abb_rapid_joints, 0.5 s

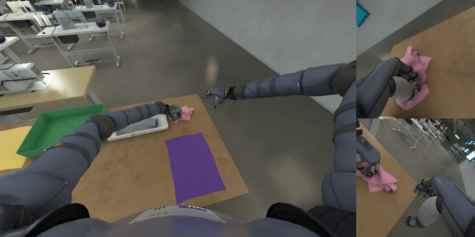R joints 106 34 -146 83 73 0 42, 659 -207 163, 15 9 -98, 83 52 18, 60, tips 15 9 125, 21 84 126, 4 85 125, -13 85 122, -27 86 109. L joints 63 13 -93 52 82 -25 -11, 650 5 16, 6 -6 -100, -67 74 -9, 0, tips 17 -43 122, 22 -57 125, 4 -56 125, -13 -53 122, -28 -55 109. Torso joints 781. Base. Head 0 52. Camera 125 0 685, 61 0 -79, 0 -100 0
T_ROB_R: MoveAbsJ [105.7,34.2,-146.0,82.9,73.0,0.1,41.9], vmax, fine, tool0;
T_ROB_R: g_MoveTo 60.0;
T_ROB_R: Set_thumb [15.2,9.5,124.8];
T_ROB_R: Set_index [20.8,84.2,125.5];
T_ROB_R: Set_middle [3.9,84.7,125.4];
T_ROB_R: Set_ring [-12.6,85.3,121.6];
T_ROB_R: Set_little [-26.9,86.5,109.1];
T_ROB_L: MoveAbsJ [62.7,13.2,-93.5,51.6,81.8,-24.8,-10.9], vmax, fine, tool0;
T_ROB_L: g_MoveTo 0.0;
T_ROB_L: Set_thumb [17.0,-43.0,122.4];
T_ROB_L: Set_index [21.7,-57.2,124.9];
T_ROB_L: Set_middle [3.9,-56.1,124.6];
T_ROB_L: Set_ring [-12.7,-52.9,121.7];
T_ROB_L: Set_little [-27.8,-55.0,109.5];
Set_torso [780.7];
Set_base [0.0,0.0,0.0];
Set_head [-0.1,52.1];

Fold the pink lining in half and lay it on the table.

T_ROB_R: MoveAbsJ [104.1,36.6,-142.3,84.0,71.3,-2.0,40.5], vmax, fine, tool0;
T_ROB_R: g_MoveTo 56.6;
T_ROB_R: Set_thumb [15.2,13.5,124.8];
T_ROB_R: Set_index [20.8,81.7,125.5];
T_ROB_R: Set_middle [3.9,83.2,125.4];
T_ROB_R: Set_ring [-12.7,85.4,121.6];
T_ROB_R: Set_little [-27.1,87.0,109.1];
T_ROB_L: MoveAbsJ [64.7,13.8,-95.9,53.8,81.3,-24.5,-7.4], vmax, fine, tool0;
T_ROB_L: Set_thumb [17.0,-56.0,116.4];
T_ROB_L: Set_index [20.8,-48.0,121.6];
T_ROB_L: Set_middle [3.9,-52.1,122.6];
T_ROB_L: Set_ring [-12.7,-52.7,121.7];
T_ROB_L: Set_little [-27.9,-54.9,109.5];
